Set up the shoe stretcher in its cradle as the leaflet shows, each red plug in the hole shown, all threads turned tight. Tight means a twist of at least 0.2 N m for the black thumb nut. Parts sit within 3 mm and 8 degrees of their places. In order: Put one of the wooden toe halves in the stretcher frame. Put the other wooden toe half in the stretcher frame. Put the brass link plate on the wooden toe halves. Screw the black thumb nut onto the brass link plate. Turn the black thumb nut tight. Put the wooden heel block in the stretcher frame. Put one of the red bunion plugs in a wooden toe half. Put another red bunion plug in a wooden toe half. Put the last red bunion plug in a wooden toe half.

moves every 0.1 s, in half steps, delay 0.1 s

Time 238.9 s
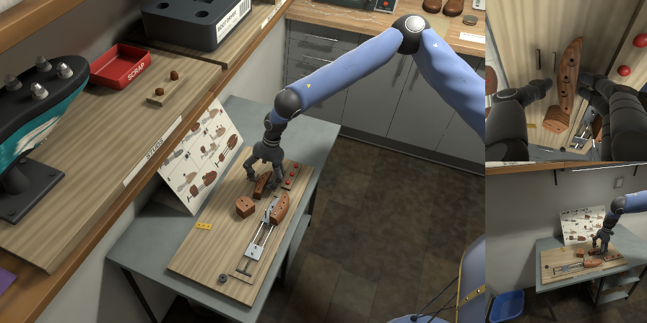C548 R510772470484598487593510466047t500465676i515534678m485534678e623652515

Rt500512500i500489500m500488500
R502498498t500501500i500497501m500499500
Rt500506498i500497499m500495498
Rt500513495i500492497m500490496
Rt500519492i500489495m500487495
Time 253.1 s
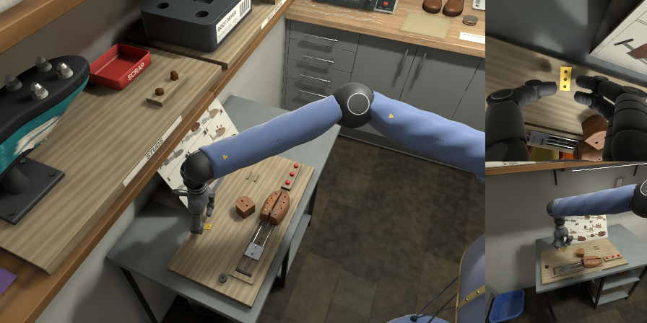C548 R459771427500600500519500598028t500474659i515525660m485525660e568660443

R503506497
R500502498
hold
hold
R502502498
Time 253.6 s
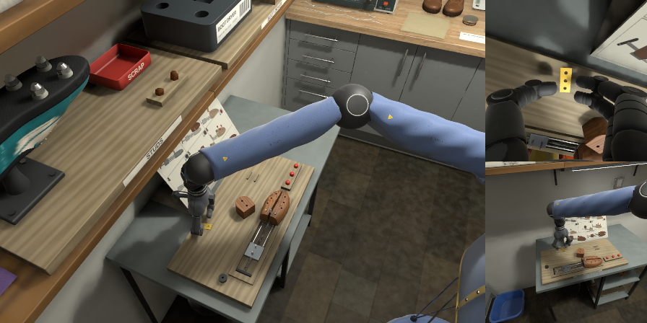C548 R459773427500600500519500598028t500474659i515525660m485525660e568661443

R502510498
R500518498
R500522498t500503500i500496500m500496500
R500518498t500504500i500495500m500495500
R502512498t500504500i500495500m500495500
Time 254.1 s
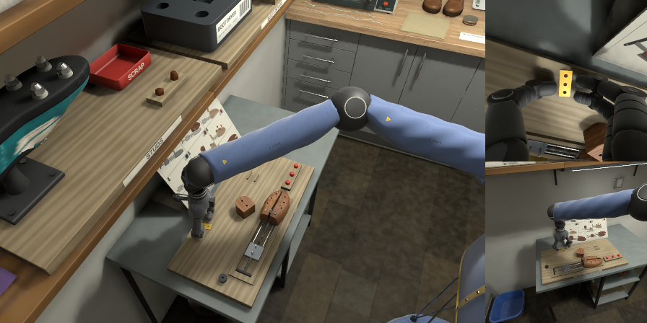C548 R459777427500600500519500598025t500475659i515523660m485523660e567663443

R502504498t500504500i500495500m500495500
Ri500495500m500495500
Rt500503500i500495500m500495500
Rt500503500i500495500m500495500
Rt500500499i500499499m500499499
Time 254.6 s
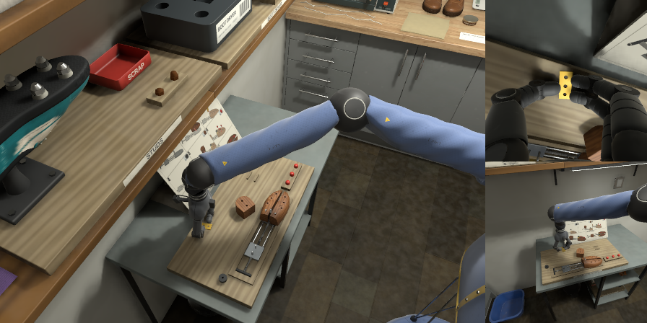C548 R459779428500600500519500598015t500479659i515517661m485517661e567665443

Rt500502498i500498498m500498498
Rt500504497i500497498m500497498
R500492498t500505497i500497498m500497498
R502484498t500506497i500496498m500496498
R505470497
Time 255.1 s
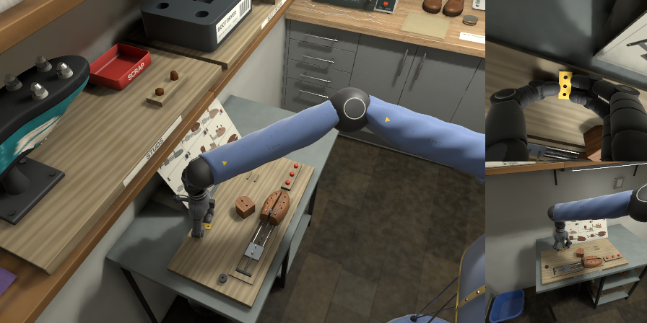C548 R459778428500600500519500598015t500479659i515516660m485516660e567664443

R509460498
R525456500502504500500
R547456502500506500500
R575460505500510500500
R599466506500512500500
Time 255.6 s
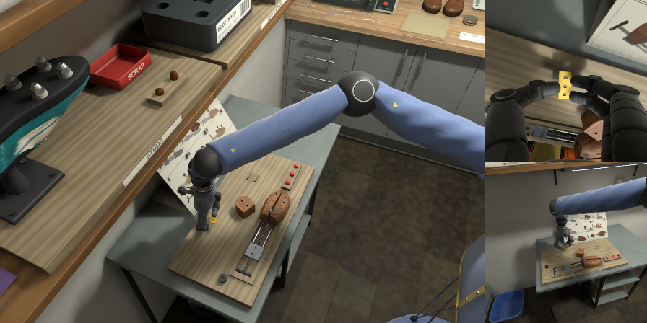C548 R466768428500600500522500598015t500479659i515516660m485516660e572656449

R614472506498514498500
R621474507498516498500
R621476507498516498500
R619476507498514498500
R608478504499512496500
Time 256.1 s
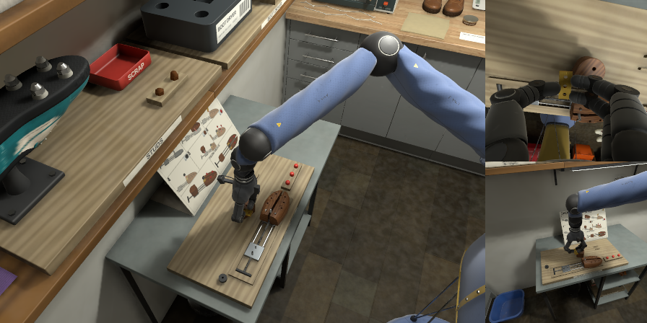C548 R498761431499600501535500594015t500479659i515516660m485516660e590644477

R592482503499512496500
R565488503499510496500
R541492501
R519500498498502498500
R507506497
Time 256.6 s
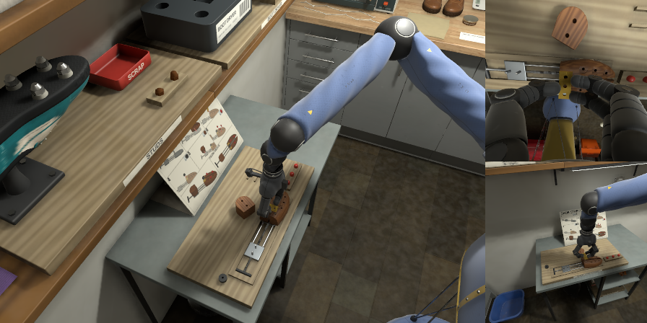C548 R516758433500600501542500591015t500479659i515516660m485516660e603640491

R501508496
R501504496
hold
hold
hold
R500500498
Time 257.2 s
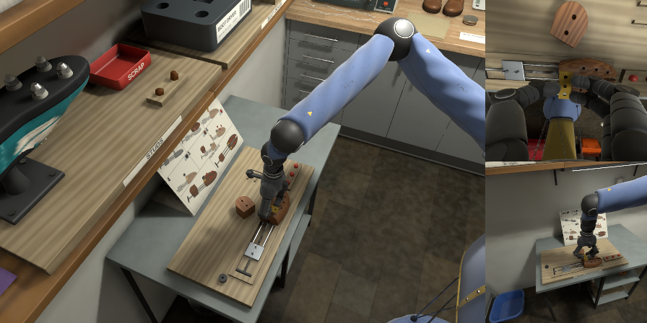C548 R517759433500600500543500590015t500479659i515516660m485516660e603641491

R500502498
R502502498
R502502498
R500504498
R500508498
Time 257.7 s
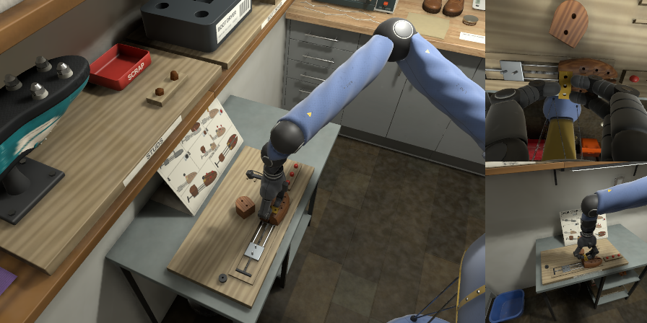C548 R517761433500600500543500590015t500479659i515516660m485516660e603642492

R500508498
R502508498
R503508497
R501510496
R500510498
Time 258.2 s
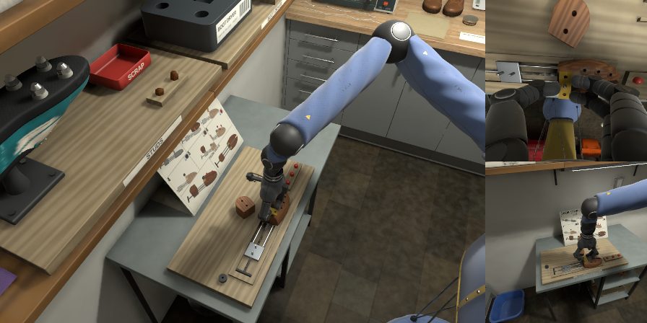C548 R517764433500600500543500590015t500479659i515516660m485516660e602644492

R500508498
R500504498t500503498i500498499m500498499
R500498498t500500501i500499500m500499500
Rt500498500i500502500m500502500
Rt500497500i500503500m500503500
Rt500495500i500506500m500506500
